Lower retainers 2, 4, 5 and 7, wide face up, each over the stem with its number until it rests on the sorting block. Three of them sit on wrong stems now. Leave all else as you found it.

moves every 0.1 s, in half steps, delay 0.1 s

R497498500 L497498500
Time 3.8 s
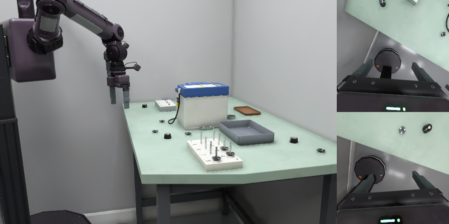C513 R445568575500600500559500419110e402465524 L423547671500600500558500419110e352440688

B502497498
B508490494
B515480489
B522470483
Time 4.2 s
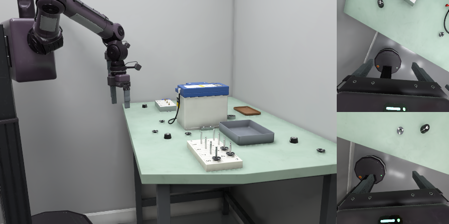C513 R447567573500600500558500418110e404465523 L426547670500600500557500418110e355440687

B528462478
B533456474
B535451472
B536449471
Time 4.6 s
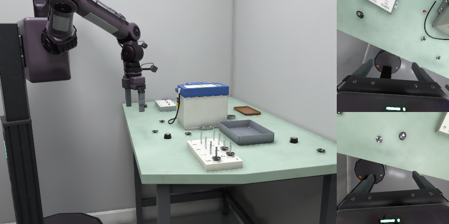C513 R465568557500600500552500414110e417465512 L452547655500600500551500414110e379441679

B536450471
B535452472
B532456475
B527462478
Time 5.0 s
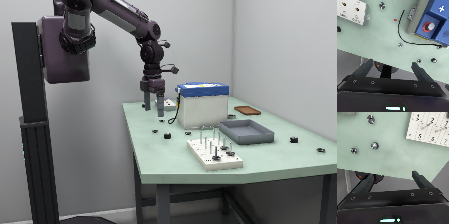C513 R485568536500600500544500410110e432465495 L480547634500600500544500410110e409440665

B522470482
B516480488
B508490494
hold
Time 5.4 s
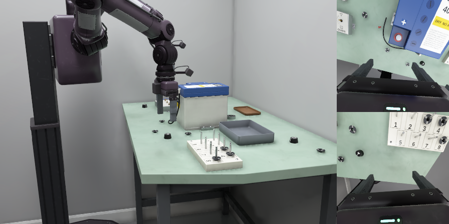C513 R495568523500600500540500408110e441464484 L495547622499600501539501408110e427440655

hold
hold
hold
hold
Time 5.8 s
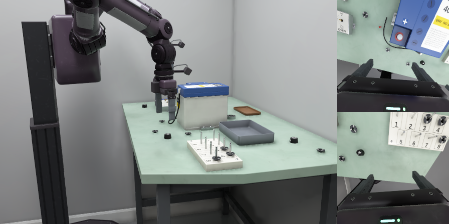C513 R493567524500600500540500408110e441465483 L493547623500600500539500408110e428440655

hold
hold
hold
R508496499500500500460
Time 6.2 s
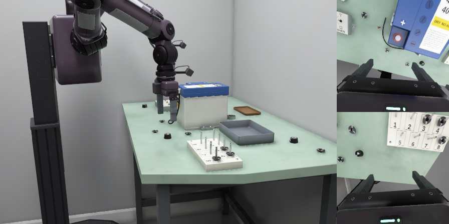C513 R494568524500600500540500408110e442465483 L494547622500600500539500408110e429440654

R526498492500500500460
R546498485500500500460
R564496480
R581496478500500500460
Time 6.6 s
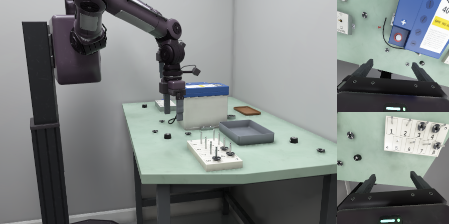C513 R502568521500600500540500408091e445467483 L494547622500600500539500408110e429440654

R591496475498500499460
R583500475498500499472e557542510
R573502475e553514522
R572506476e556478542
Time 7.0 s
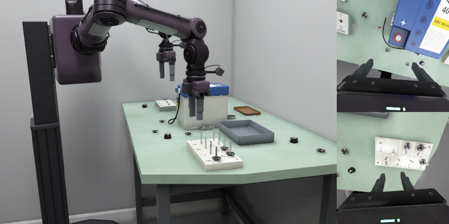C513 R522568515499600500540501408042e457476484 L494547622500600500539500408110e429440654

R579512477e564464558
R580522480
R566534484
R546540489
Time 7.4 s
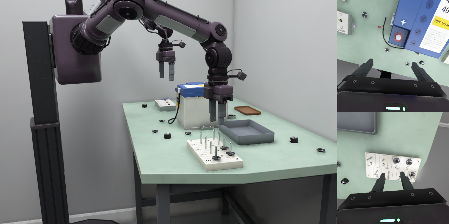C513 R539572510499600500539500408042e470472494 L494547622500600500539500408110e428440654

R522534494
R505522496
R497508500 L494498501
R496502502
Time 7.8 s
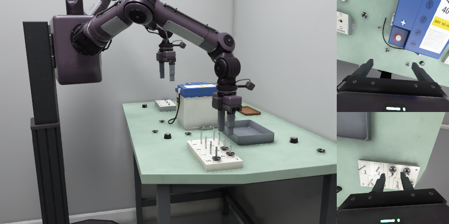C513 R544579508499600500539500408042e477474500 L494547622500600500539500408110e428440654

hold
hold
hold
hold
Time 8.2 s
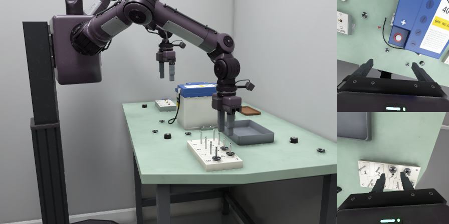C513 R544580509500600500540500408042e477475500 L494547622500600500539500408110e428440654

hold
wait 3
R494494501
hold
R494496501
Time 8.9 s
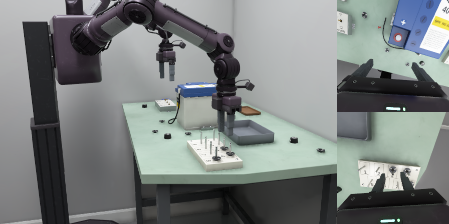C513 R544579509500600500539500408042e477475499 L494547622500600500539500408110e428440654

hold
hold
R493506500
R491518498
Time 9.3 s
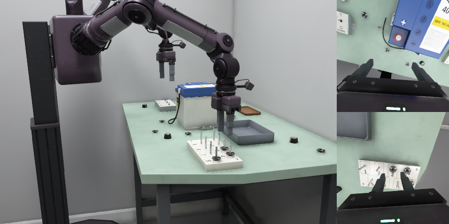C513 R544579509500600500539500408042e477475499 L494547622500600500539500408110e428440654

R491536498
R494550501
R497546500
R497532500
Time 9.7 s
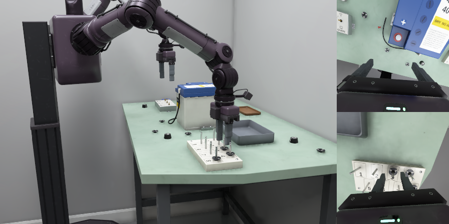C513 R543589508499600500539500408042e478478499 L494547622500600500539500408110e428440654

R496520502
R496512502
R497504500
hold
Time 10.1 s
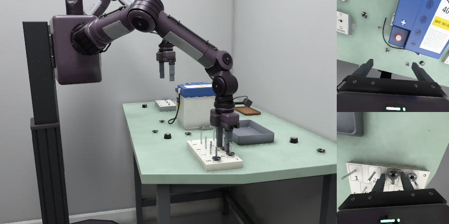C513 R543594508500600500539500408042e480480500 L494547622500600500539500408110e428440654

hold
R497496500500500500478
hold
hold
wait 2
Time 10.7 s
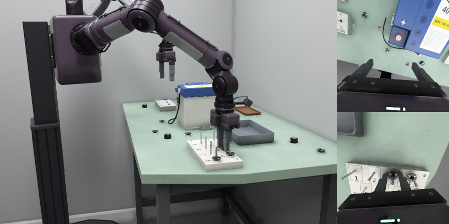C513 R543593508499600500540500408027e480481500 L494547622500600500539500408110e428440654

R496498502
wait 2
R496488499500500500490
R496476499
R497462500
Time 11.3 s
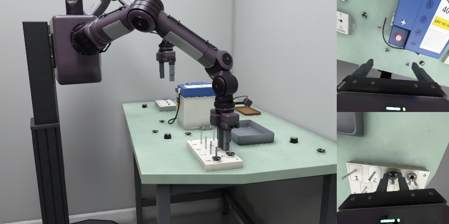C513 R543593508499600500540500408027e480480500 L494547622500600500539500408110e428440654

R496452502
R496446502
R494446501
R484452511
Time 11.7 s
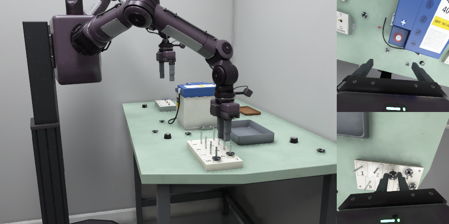C513 R543583508500600500540500408026e477476498 L494547622500600500539500408110e428440654

R472458524500500500500
R453470540
R435486554
R434500558
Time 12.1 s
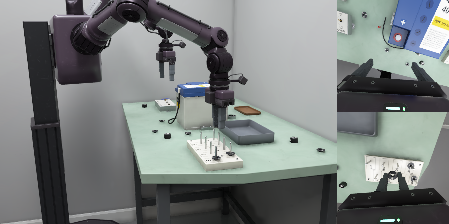C513 R537575513500600500540500408026e471474494 L494547622500600500539500408110e428440654

R443512550
R459520535
R476524519
R488518509
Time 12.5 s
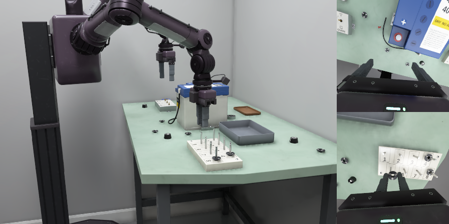C513 R526577524500600500540500408026e467476490 L494547622500600500539500408110e428440654

R493510502
R497504500
hold
R497496500
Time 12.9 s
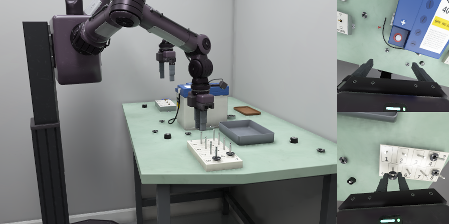C513 R525581525500600500540500408026e468477490 L494547622500600500539500408110e428440654

hold
hold
R496502499
R497506500
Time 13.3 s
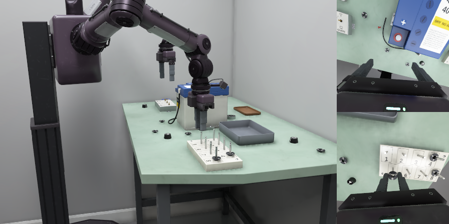C513 R525581525500600500540500408026e468477490 L494547622500600500539500408110e428440654

R497510500
R497512500
R497516500
R496520499
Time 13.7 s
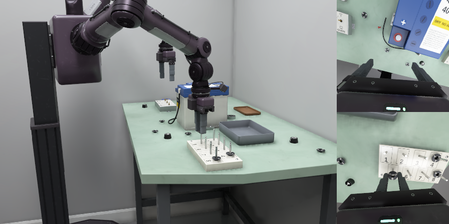C513 R525584525500600500540500408026e469478491 L494547622500600500539500408110e428440654

R497526500
R497528500
R497526500
R497524500
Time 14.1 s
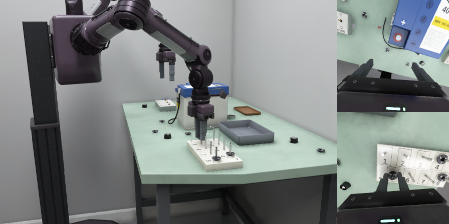C513 R525590525500600500540500408026e471479492 L494547622500600500539500408110e428440654

R496516502
R496508502
hold
hold
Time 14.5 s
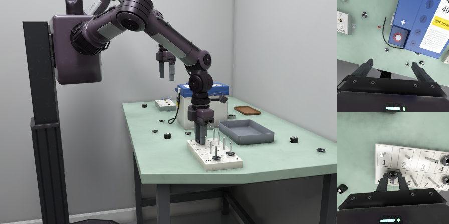C513 R525593525500600500540500408026e473480493 L494547622500600500539500408110e428440654

hold
R496500499500500500515
hold
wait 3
R497496500
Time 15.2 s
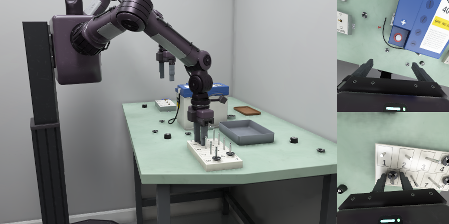C513 R525594525500600500540500408041e473480493 L494547622500600500539500408110e428440654

R497490500
R497478500
R497460500
R496444502
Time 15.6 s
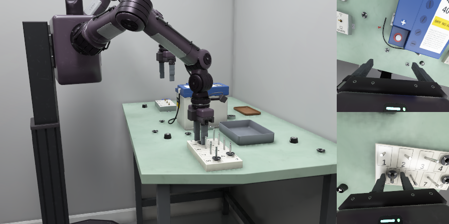C513 R525592525500600500540500408041e472480493 L494547622500600500539500408110e428440654

R500436497
R506436489
R519446471
R535460446
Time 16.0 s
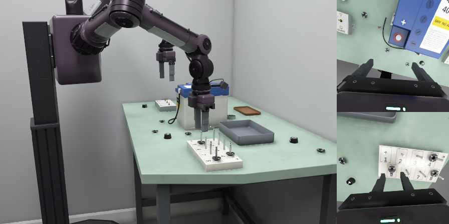C513 R526579524500600500540500408041e467477490 L494547622500600500539500408110e428440654

R547474430
R553488422
R553502422
R552512427
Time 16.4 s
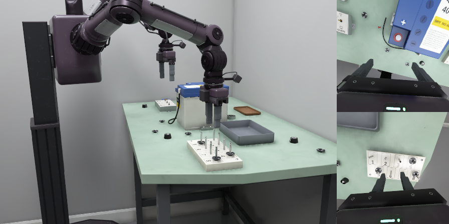C513 R536573510499600501540501408041e469475492 L494547622500600500539500408110e428440654

R542526439
R527540460
R511550478
R502556491
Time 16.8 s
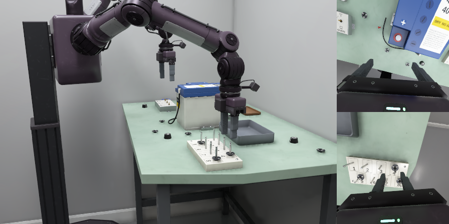C513 R545580496499600500540501408041e476477498 L494547622500600500539500408110e428440654

R496552499
R496538502
R496524502
R496514502
